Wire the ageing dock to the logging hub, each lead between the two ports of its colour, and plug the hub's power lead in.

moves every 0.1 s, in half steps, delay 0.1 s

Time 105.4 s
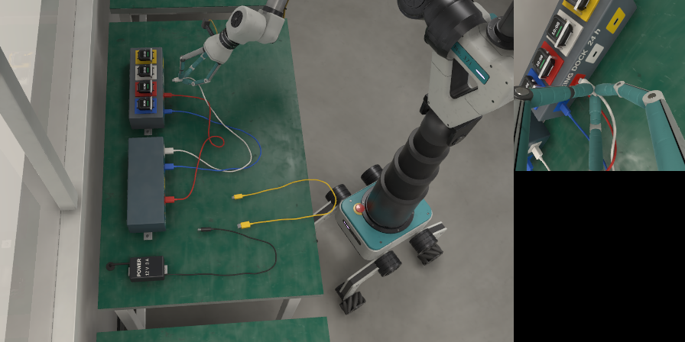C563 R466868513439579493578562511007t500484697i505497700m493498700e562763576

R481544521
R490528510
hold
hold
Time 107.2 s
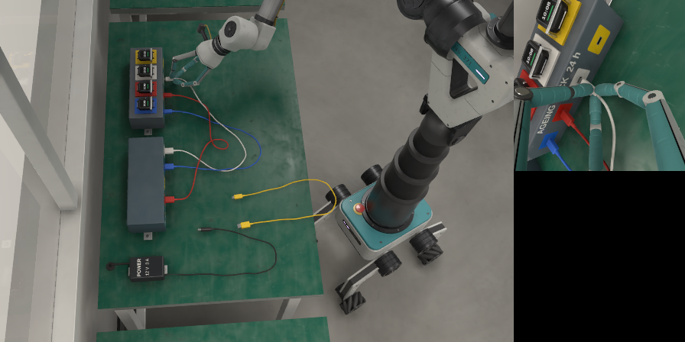C563 R458878519435576498576565502006t500484697i505497700m493498700e559771573

hold
hold
Rt500503499
hold
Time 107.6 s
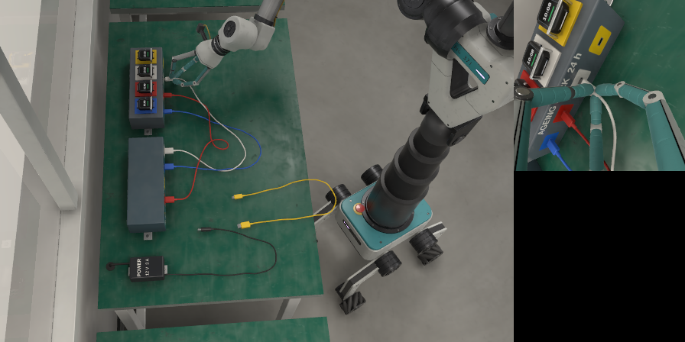C563 R458878519435576498576565503005t500485697i505498700m493499700e559771573

hold
R504496498
R508498499
hold
R507502501
R502500501
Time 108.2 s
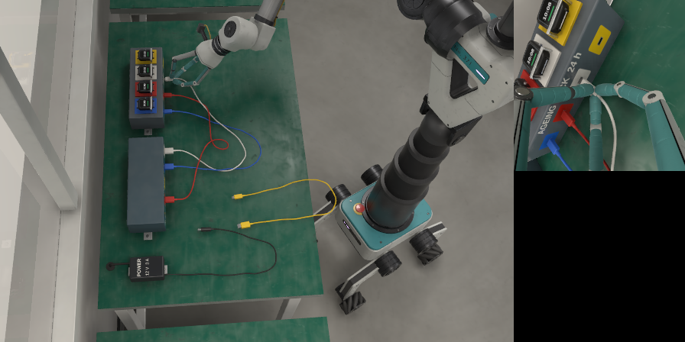C563 R458878519435576498576565502006t500485697i505497700m493498700e559771573

R497500500
Rm520495493
hold
Rt500503500
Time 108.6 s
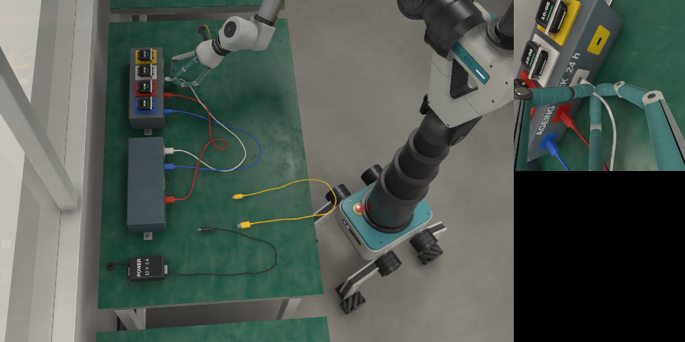C563 R458878519435576498576565502006t500485696i505498700m493498700e559771573

hold
hold
R494496498t500508497i473489487m526490488
R490496497t500511496i470488485m530488486
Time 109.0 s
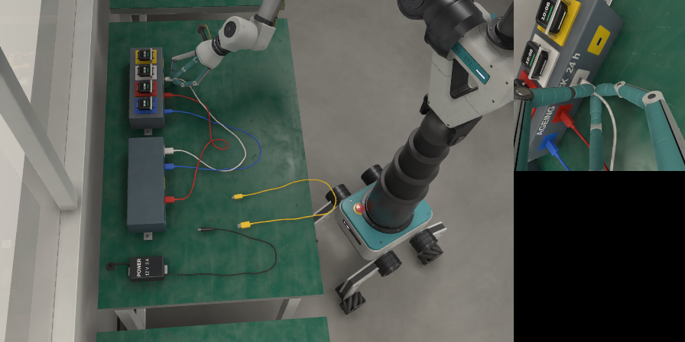C563 R458878519435576498576565502005t500485697i505498701m493499700e559771573

R484496498i470487485
R481494498
R480494497t500509498
R477494497i469486484
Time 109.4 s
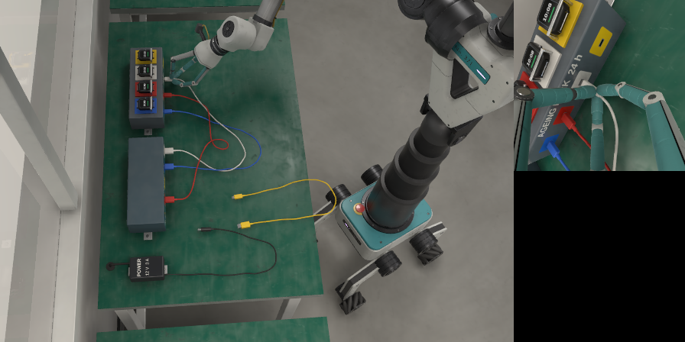C563 R457878519435576498576565502002t500489695i505500701m494501700e559772573

R475494496
R474494498
hold
R478496498
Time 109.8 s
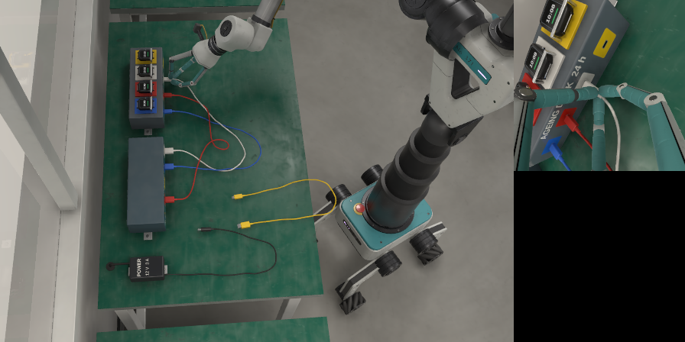C563 R456878519435576498576565502001t500492694i504503701m493504701e558773572

R487496500
R497498500
R506500499
R513500500
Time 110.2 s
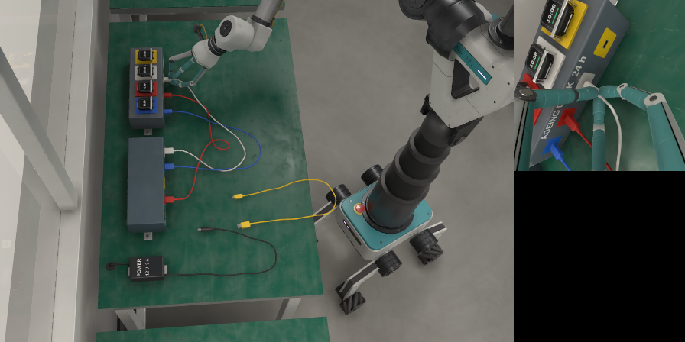C563 R456878519435576498576565503001t500491695i504502701m493503701e558773572

R513500500
hold
hold
hold
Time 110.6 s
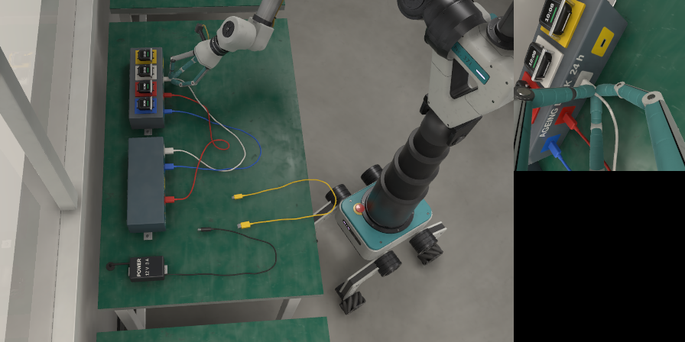C563 R457878519434575498575566502004t500487696i504498701m493499701e559772573

hold
R503500500t500509498i473489486m527490487
Rt500504500i487498493m514498493
Rt500499503i504507498m498507498
R501498498t500497504i509510499m493510499
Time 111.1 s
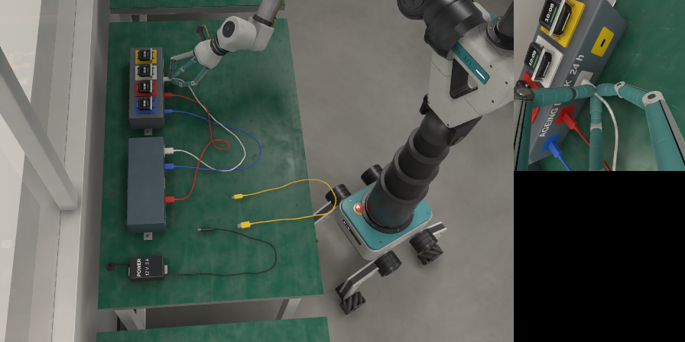C563 R457878519434575498575566502005t500487697i506499700m492500700e559772573

R503486500501500493500t500496503i510510499m493510499
R506470499501500486500t500497502i507506500m493506500
R510446490502498478500i502502500m498501500
R519428479504496472500t500497499i502501500m498500500
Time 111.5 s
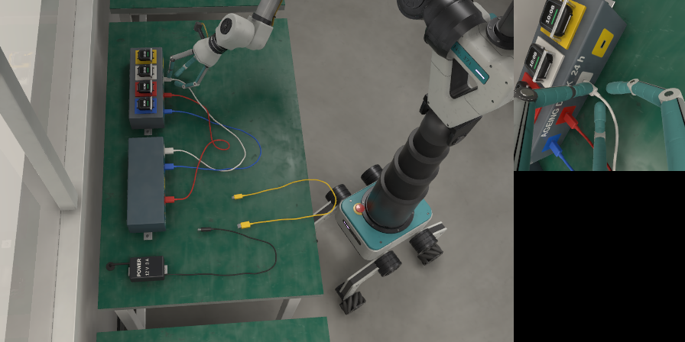C563 R457875519439579498579561503022t500483701i515509699m485510699e559770573

R528422461505494464500t500492499i507503500m494503500
R537426443505492458500t500489499i510505500m490505500
R541436428505490454500
R543446422505488451500t500496500e453522459
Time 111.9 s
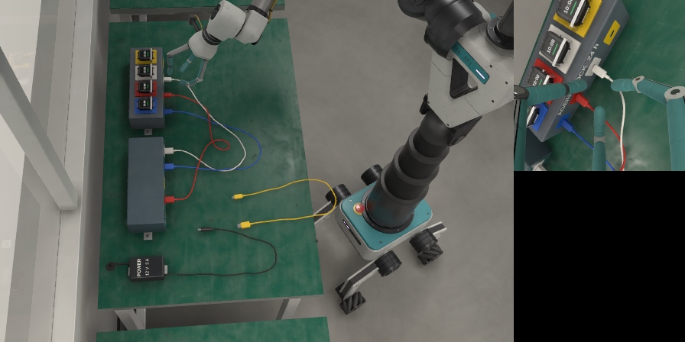C563 R463864512456590499590544507042t500472699i524514699m476514699e557767572

R541456421506488449500e443530446
R540464419506488449500e438532437
R538470418506488449500e434532429
R536474417507488452500e433534420
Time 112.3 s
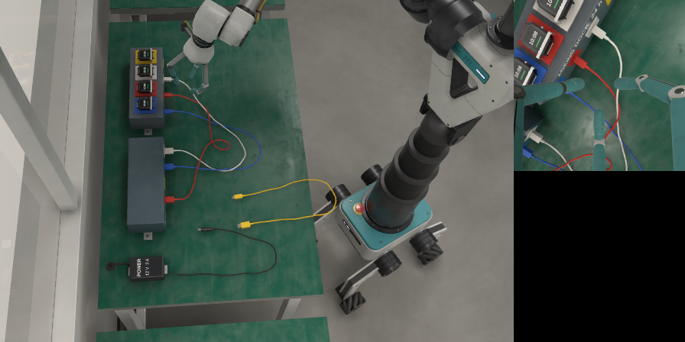C563 R470859500482598500597518514045t500471699i525514699m475514699e548772563

R538476415507490452500
R540478409507490452500
R544482400507490452500
R549486391507490455500
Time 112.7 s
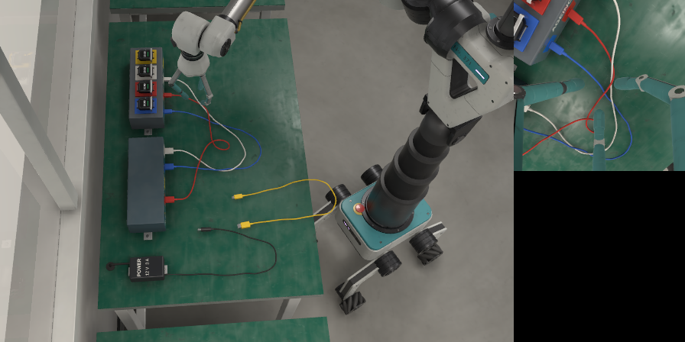C563 R477857488505600503598495519045t500471699i525514699m475514699e540776553

R555490383506492466500
R560492377503494480500
R565496373
R566502372
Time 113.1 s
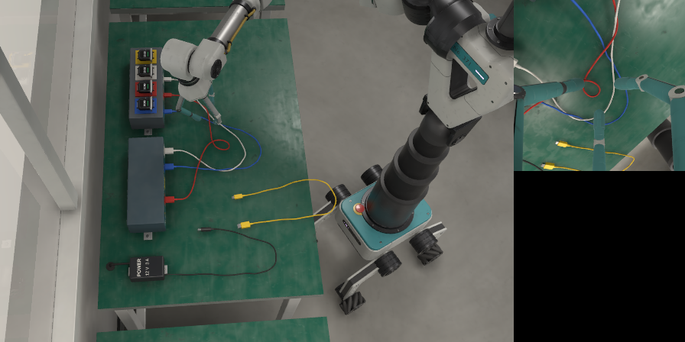C563 R486856470522597506595477523045t500471699i525514699m475514699e532781536

R566508372e480522431
R566514372e482522428
R565520373
R564528375
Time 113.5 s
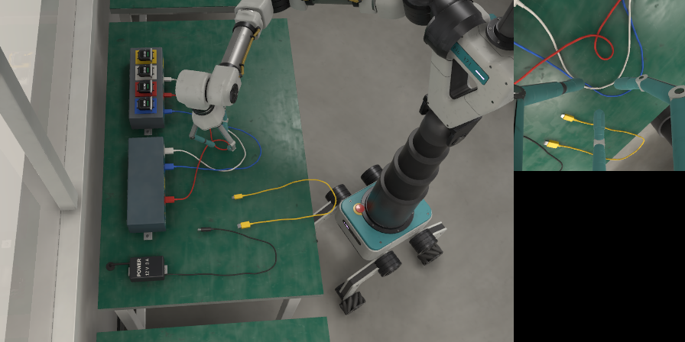C563 R496857449523597506594476523045t500471699i525514699m475514699e528785525

R563542379
R561552385
R550560402
R540564425
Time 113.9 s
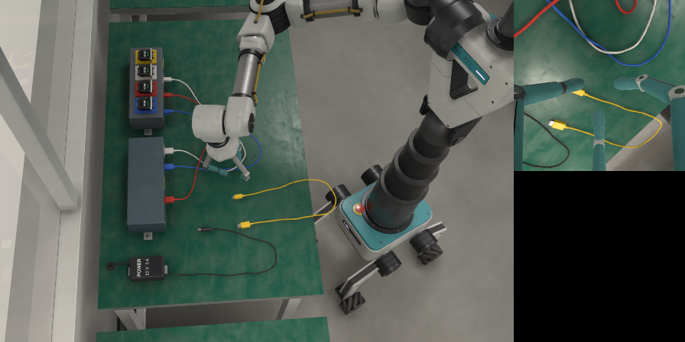C563 R506864430523597506594476523045t500471699i525514699m475514699e527790511

R527560452
R515550474
R509530489
R505516496
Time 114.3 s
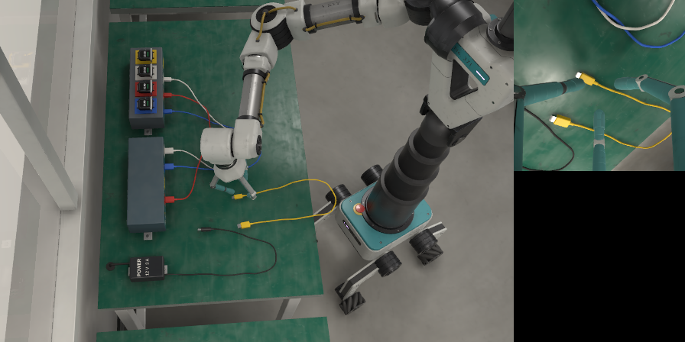C563 R510874422523597506594476523045t500471699i525514699m475514699e528796503

hold
hold
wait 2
R503502500
R503508500500502500500
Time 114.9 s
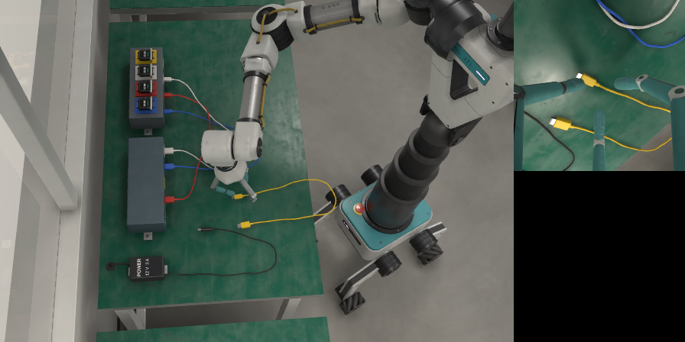C563 R510875422523597506594476523045t500471699i525514699m475514699e528797503

R503516500
R503522500
R503522500
R503520500
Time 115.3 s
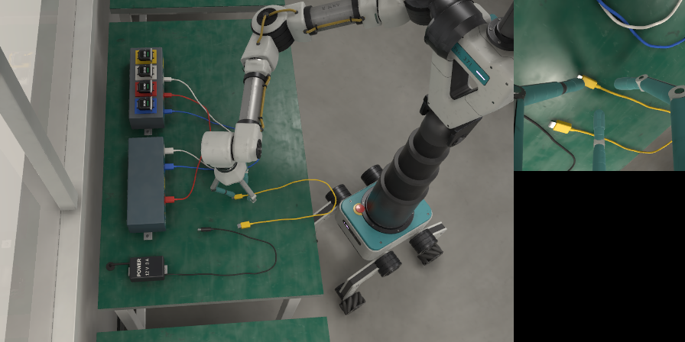C563 R510878422523597506594476522045t500471699i525514699m475514699e529798503

R503516500
R503514500
R504510498
R504510498
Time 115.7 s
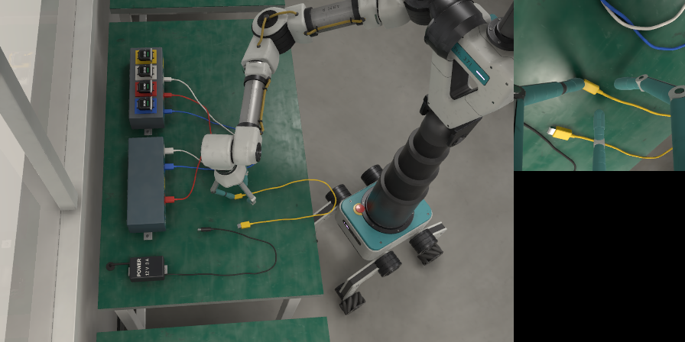C563 R510880422523597506595476522044t500472699i525514699m475514699e529799502

R506508499500500500500
hold
hold
Rt500499500i498499500m502499500
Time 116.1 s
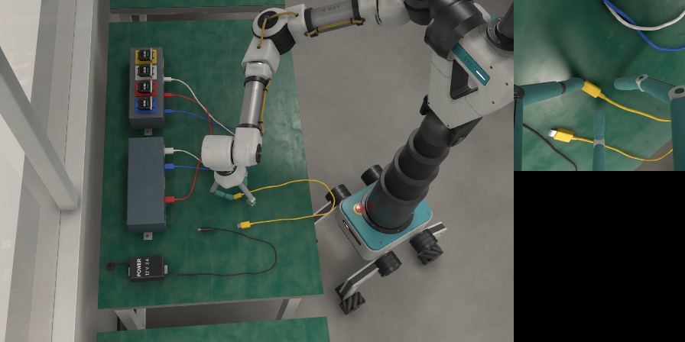C563 R509881422522597505595477522045t500470699i525514699m475514699e530799502

Ri496498500m504498500
hold
Ri496498500m504498500
Ri496498500m504498500
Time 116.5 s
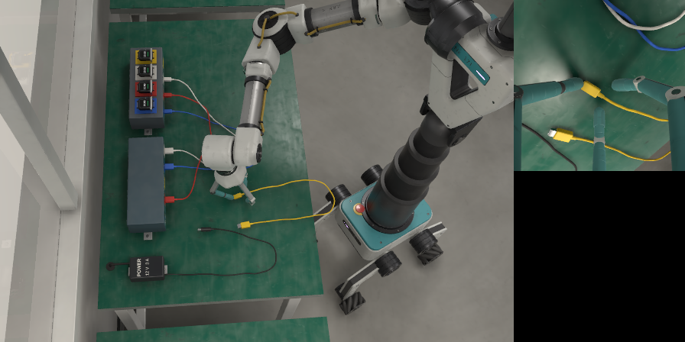C563 R510881422522597505595477522039t500470699i521512699m479512699e530800502

Rt500499500i496498500m504498500
Ri496498500m504498500
Ri496498500m504498500
Rt500498501i496498500m504498500
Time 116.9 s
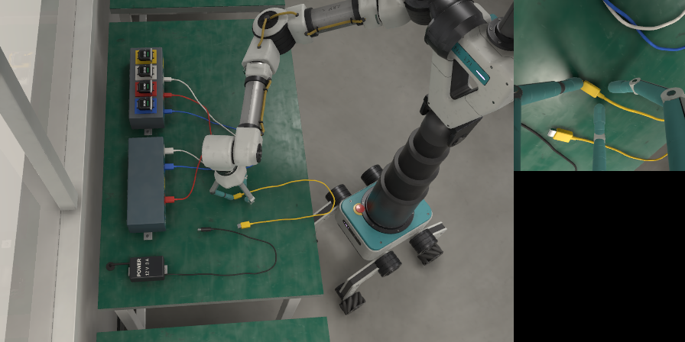C563 R510881422522597505595477522032t500469699i516509699m484509699e530800502

Ri496497500m503498500
Ri496497500m503498500
Ri496498500m503498500
Ri496498500m503498500
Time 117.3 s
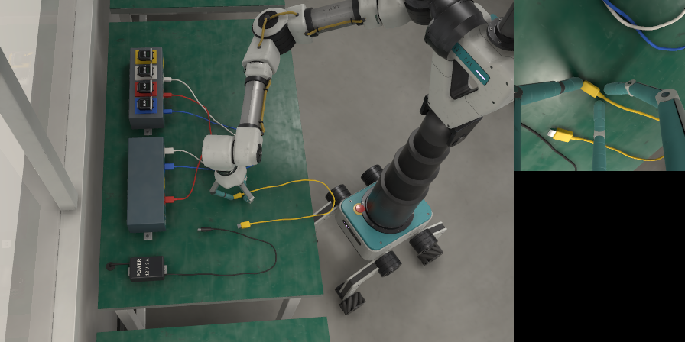C563 R510881422522597505595477522025t500469699i511506699m488507699e530800502

Ri496498500m503498500
Ri496498500m503498500
Ri496498500m503498500
Ri500499500m504498501
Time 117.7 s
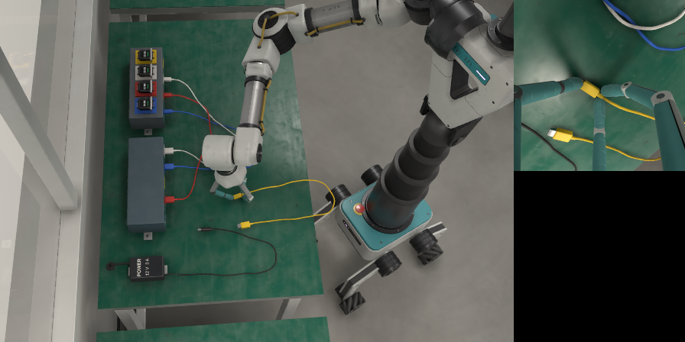C563 R510881422522597505595477522020t500469699i507505700m491505699e530800502

Rm500501500
Rt500502500i495497498m503498498
Rm503498498
R504502501499500502500
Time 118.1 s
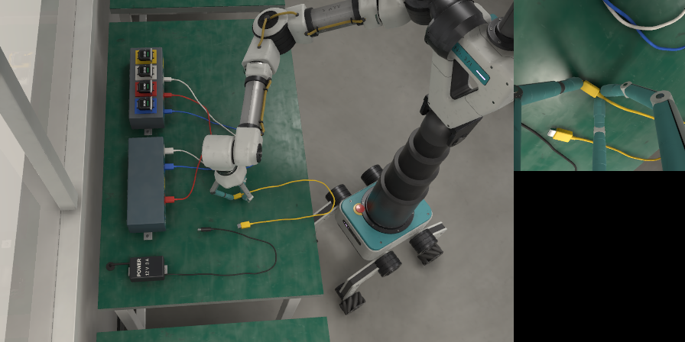C563 R510881422522597505595477522019t500469699i507504700m492504699e530800502

R507500501497500513500t500502500
R510498503494500528500
R515496504492500539500e507500556
R516496505490500545500
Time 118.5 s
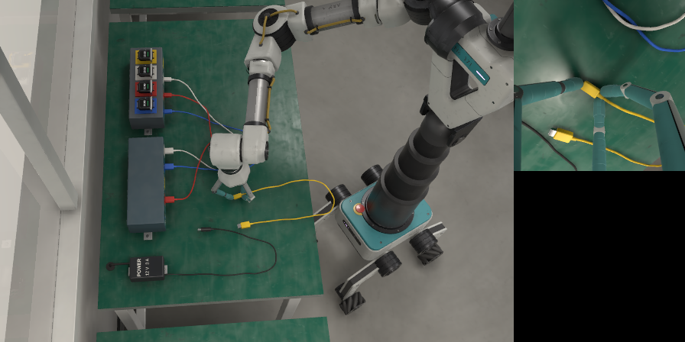C563 R510882422514599503596486523019t500470699i507504700m492504699e530800505

R518496503489500547500
R517496501488500549500
R517496501488500549500t500501500m504499499
R518496499489500547500
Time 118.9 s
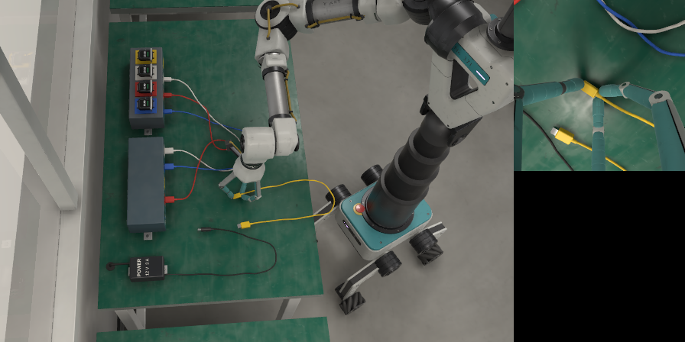C563 R510882423488599498597512523017t500471699i506503699m492503699e532801514

R513496500492500534500
Rt500501500
Ri495498499m504499499
hold
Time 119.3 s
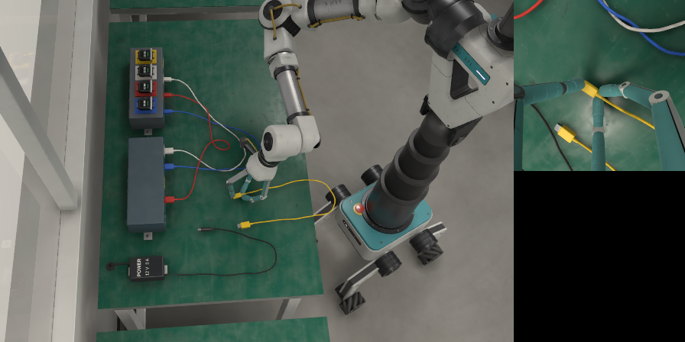C563 R510881422471595493593530522016t500472699i506503699m492503699e534804518

R503498500
Rt500501500m505499499
Rt500503500i493497498m507498498
Rt500507498i487494494m513495495
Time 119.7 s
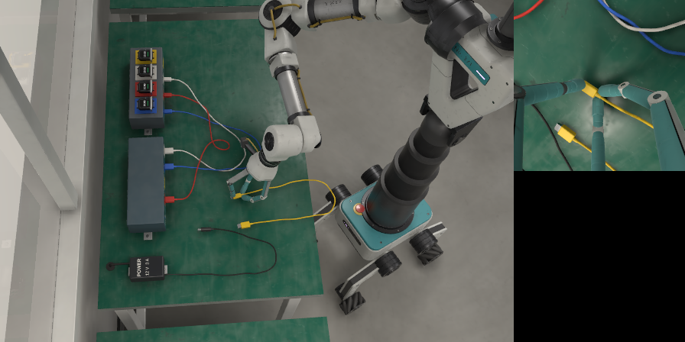C563 R510881422470595493593531522015t500474699i506502700m492502699e534804518

Rt500513497i480490491m520491492
Rt500512496i479490490m522491491
Ri478492491m522492491
Rt500506499i478493491
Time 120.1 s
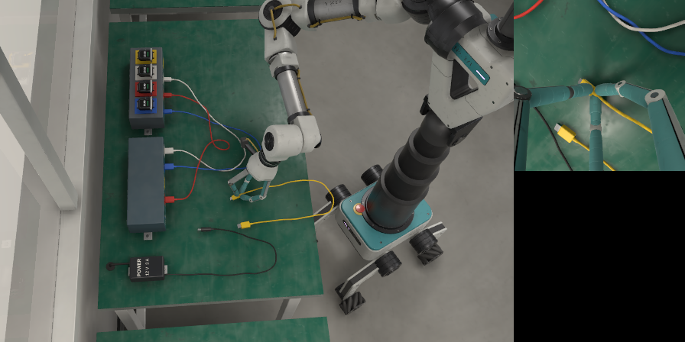C563 R510881422470595493593531522006t500484696i505497699m493498699e534804518

hold
Rt500502500i480495493m520495493
Rt500501500i482496494m518496494
R503496500i483496494m518496494
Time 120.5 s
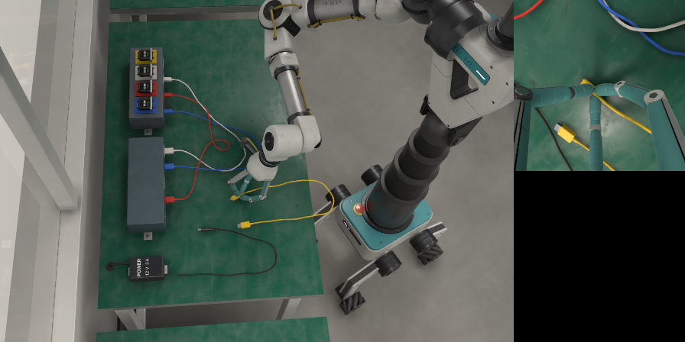C563 R510881422470595493593531522006t500485696i505497699m493498699e534804518

R502484501t500501500i483496494m517497494
R499472507
R493456525500500503500t500500501i484496495m516497495
R486446547499502504500i484497494
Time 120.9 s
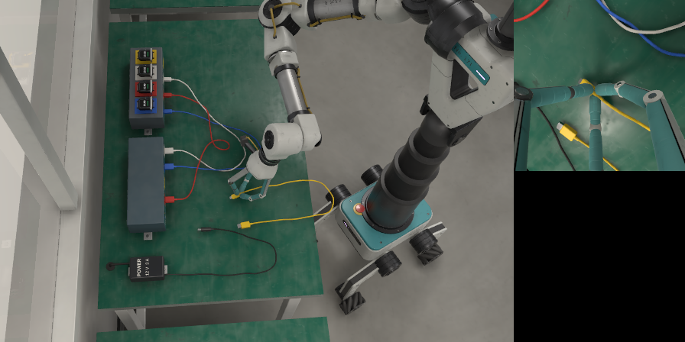C563 R510879423470595493593531522007t500484697i505497700m493498699e534803518

R477442576499502507500
R469444600498504509500t500501500i483496494m517497495
R464452616500504510500
R461460622499506512500
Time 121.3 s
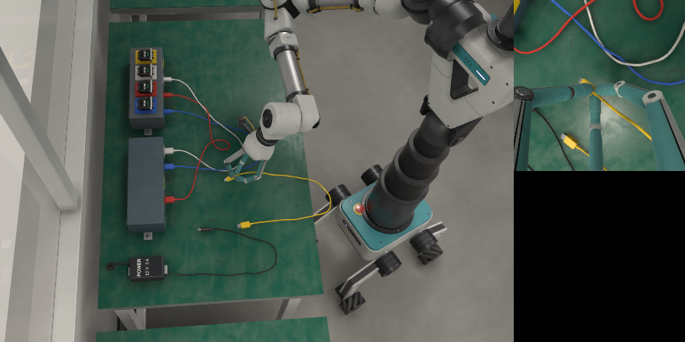C563 R506870435466594493592534520007t500484698i505497701m493498700e535798529

R459468625497506513500t500502500
R458474627499506514500
R457478628499506514500
R457482628499506514500m517496494
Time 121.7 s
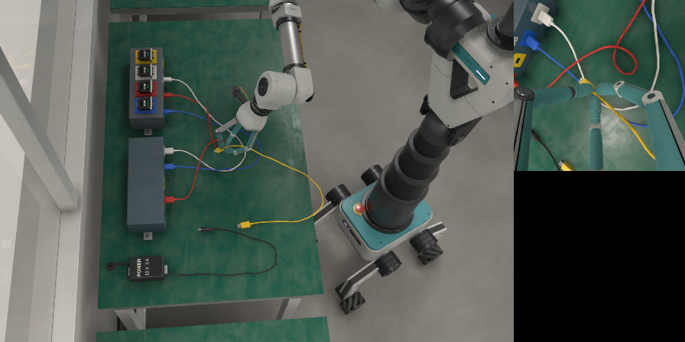C563 R498865455460591493590541517006t500485698i505497701m493498701e540789547

R457486628498506516500
R457490628498506516500
R455492627499506517500
R455496627499506517500
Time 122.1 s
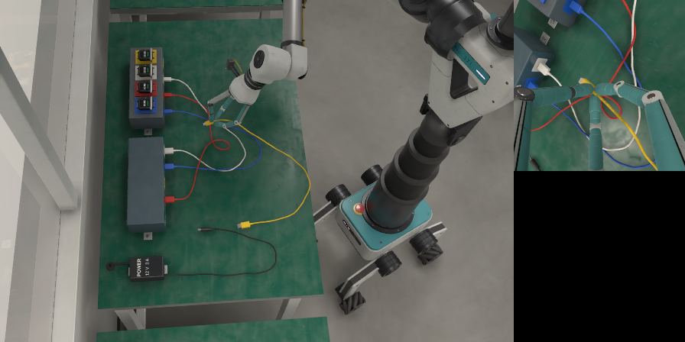C563 R490864475452588493587548513006t500485698i505497701m493498701e549778563

R455500627498506516500
R452502627498506516500
R452506627498506516500
R451508626499506514500
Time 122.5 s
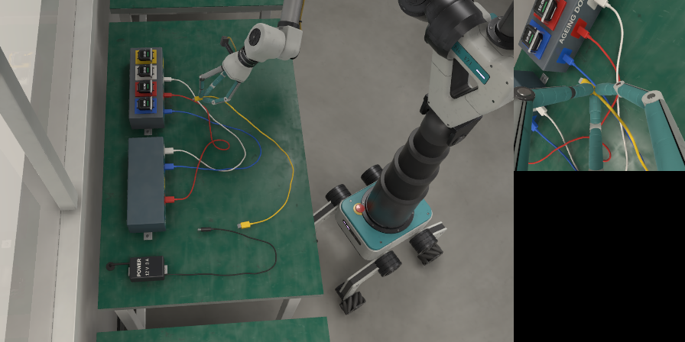C563 R480864498443582494582557509006t500485698i505497701m493498701e560765575

R451514626497506513500
R449520625499504512500
R446526622499504512500
R445532617
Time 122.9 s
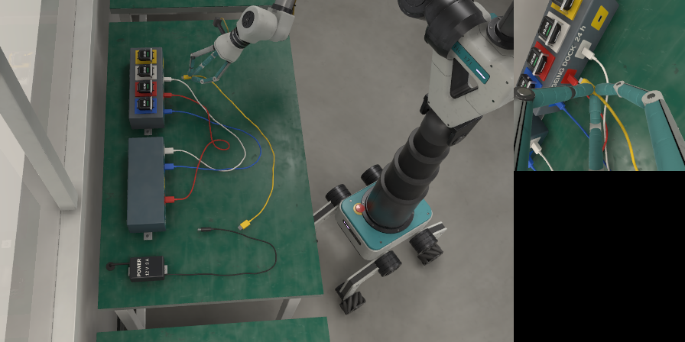C563 R472866516439579495578562507006t500485698i505497701m493498701e565759578

R449540599
R454542579
R465542552500500503500
R474536530
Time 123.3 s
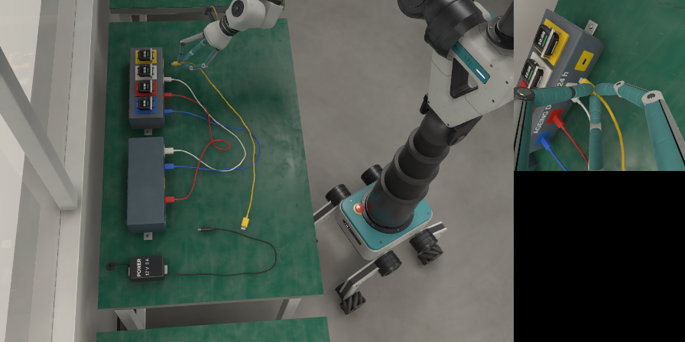C563 R464873531437577495577564506006t500485698i505497701m493498701e566758579

R486524512
R494510505
hold
hold
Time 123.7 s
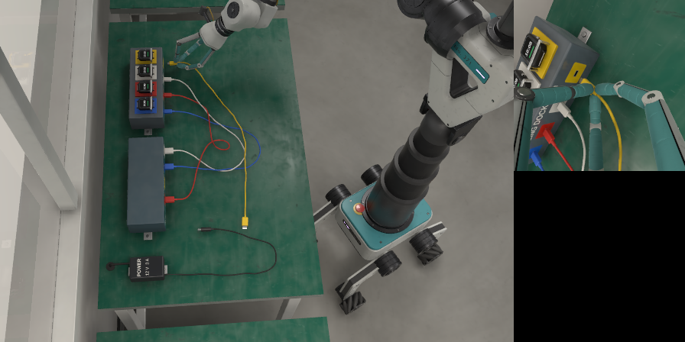C563 R461877534436577495576564506006t500485698i505497701m493498701e564762577

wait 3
R502496497
R501494496
hold
hold
R503496500
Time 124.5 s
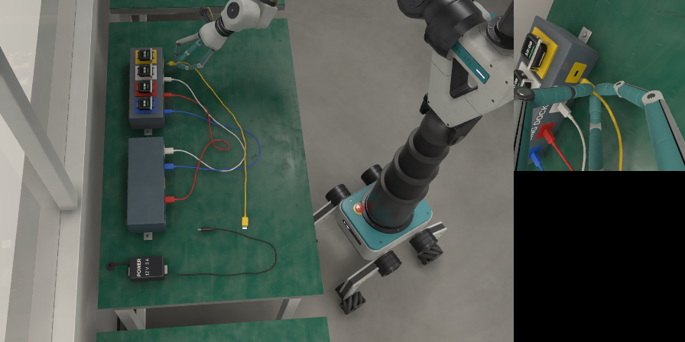C563 R461877534436577495576564506006t500485698i505497701m493498701e564762577

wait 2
R498498499501502498500
R493498499505504496500
R490498497506506495500
R490498497509506495500
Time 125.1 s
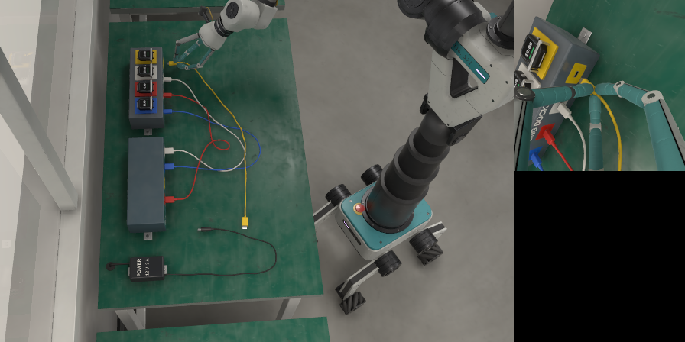C563 R460877534437577497577563506006t500485698i505497701m493498701e563763577

R491498498
R491498498
R490498497
R491498498
